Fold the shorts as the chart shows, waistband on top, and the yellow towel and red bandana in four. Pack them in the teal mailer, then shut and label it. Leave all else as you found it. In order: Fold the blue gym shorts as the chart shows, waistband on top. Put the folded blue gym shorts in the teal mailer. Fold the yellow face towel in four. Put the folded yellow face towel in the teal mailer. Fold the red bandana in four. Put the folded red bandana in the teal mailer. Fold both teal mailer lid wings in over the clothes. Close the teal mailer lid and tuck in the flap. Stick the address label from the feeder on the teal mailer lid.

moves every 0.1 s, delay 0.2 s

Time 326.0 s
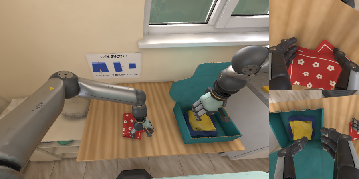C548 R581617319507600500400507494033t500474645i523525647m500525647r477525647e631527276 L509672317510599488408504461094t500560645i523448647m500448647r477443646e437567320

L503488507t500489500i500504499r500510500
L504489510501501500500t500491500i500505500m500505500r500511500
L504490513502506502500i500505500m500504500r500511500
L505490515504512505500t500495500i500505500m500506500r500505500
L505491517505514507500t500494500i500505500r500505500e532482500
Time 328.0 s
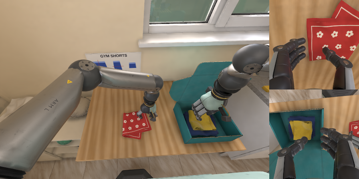C548 R581616319507600500400507494033t500474645i523525647m500525647r477525647e631527276 L516662340496600498402495482043t500531645i523470647m500470647r477471646e458556319

L498513503t500495500i500505500m500505500r500505500
L499510501t500498500i500501500m500501500r500501500
L499506499t500494498i500503499m500503499r500502499
L499506498t500499500i500502500m500502500r500502500
L499507499t500496499
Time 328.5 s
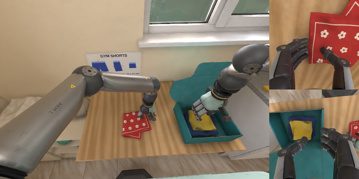C548 R581616318507600500400507494033t500474645i523525647m500525647r477525647e631527276 L517669343498600498403498475030t500524645i523477647m500477647r477477646e458561318

L499506499t500501501i500500501r500500501
L499504498t500499500
L498504498t500496499i500502499m500502499r500502499
L497503498t500499501i500504500m500503500r500503500
L497502498t500501501i500501500m500501500r500501500
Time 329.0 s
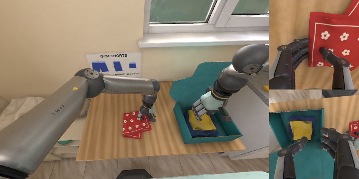C548 R581616319507600500400507494033t500474645i523525647m500525647r477525647e631527277 L517671343498600499403497475026t500522644i523478647m500478647r477478647e459563318

L497502498t500498500i500502500m500502500r500502500
L497502498499501500500t500494499i500505499m500504499r500504499
L496502498t500492498i500506498m500506498r500506498
L497502498500500500500
L497502498t500494498i500504499m500504499r500504499
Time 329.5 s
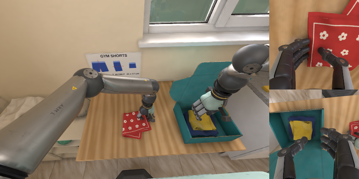C548 R581616319507600500400507494033t500474645i523525647m500525647r477525647e631527277 L516671343497600498403497475019t500518643i523481647m500481646r477481646e459563318

L497501497500500501500m500503500
L497501497m500503500r500502500
L498501498t500497500i500502500r500502500
Lm500502500
L498501498500500501500i500502500m500502500r500502500
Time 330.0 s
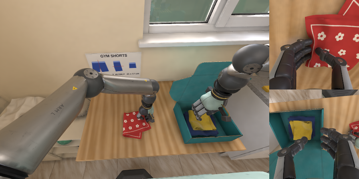C548 R581616319507600500400507494033t500474645i523525647m500525647r477525647e631527276 L514672342496600498403495475007t500511641i523487645m500486645r477486645e458563318

Lt500497500i500502500m500502500r500502500
Lm500502500r500502500
Li500502500m500502500r500502500
Lt500498500i500502500m500502500r500502500
Lt500497500m500503500r500502500
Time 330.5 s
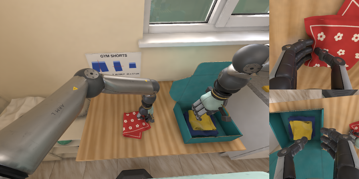C548 R581616319507600500400507494033t500474645i523525647m500525647r477525647e631527276 L514672342495600498403494475002t500509641i523489645m500489645r477488645e459563318

Li500502500r500502500
Lr500502500
Lt500496499i500502500m500503500r500503500
hold
Li500502499m500504499
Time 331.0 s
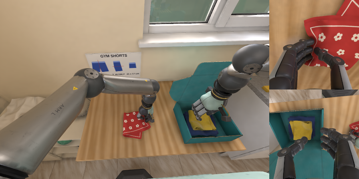C548 R581616319507600500400507494033t500474645i523525647m500525647r477525647e631527277 L514672342495600498403494475001t500508642i523491645m500489645r477490645e459563318

Lr500502499
Lt500495498i500502499
Lm500504499
Li500501500
hold
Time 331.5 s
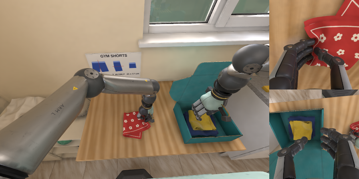C548 R581616319507600500400507494033t500474645i523525647m500525647r477525647e631527277 L514672342495600498403494475000t500508642i523493645m500490645r477493645e459563318

hold
L499500498
L498498498
L498496499
L498493499i500501500m500505499
L497490498500501499500r500501500
L495488498500502499500
L493486498500502499500i500501500r500501500
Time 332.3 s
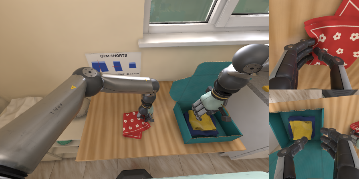C548 R581616318507600500400507494033t500474645i523525647m500525647r477525647e631527276 L513670342495600498403495475000t500507642i523494645m500489646r477493644e458562318

L493484497500502499500e491487503
L494488498500502499500
hold
hold
hold
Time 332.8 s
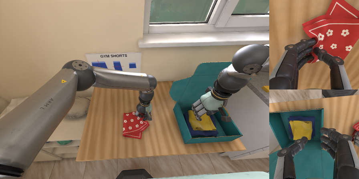C548 R581616319507600500400507494033t500474645i523525647m500525647r477525647e631527276 L511664341497600498402496479000t500507642i523494645m500489646r477494644e452556320

hold
Lm500506498
Li500501500
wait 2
Lr500501500
L496496499500501500500
L488486497501504499500
L480479495501506498500t500495499
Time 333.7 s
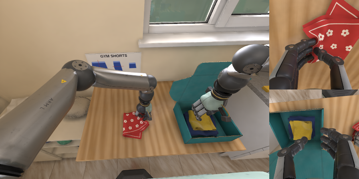C548 R581616319507600500400507494033t500474645i523525647m500525647r477525647e631527276 L511664341497600498402496479000t500507642i523495645m500489646r477494644e452556320

L475478494500507497500
L474478494500507497500
L473479494500508498500t500495498i500501500m500507498r500501500
L473481494500509498500t500495498e468482498
L472483494500509498500e468483496
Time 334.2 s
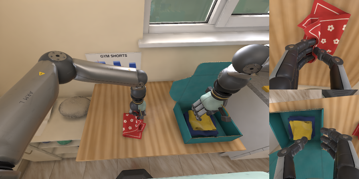C548 R581616318507600500400507494033t500474645i523525647m500525647r477525647e632527276 L501654340500600499401500490000t500506643i523495645m500489647r477494644e437549321

L472486493499508498500i500501500r500501500e470488495
L473488492499508499500t500494498
L475490493500507500500r500501500
L477493493500507500500i500501499m500508497
L482494494500506500500m500509497
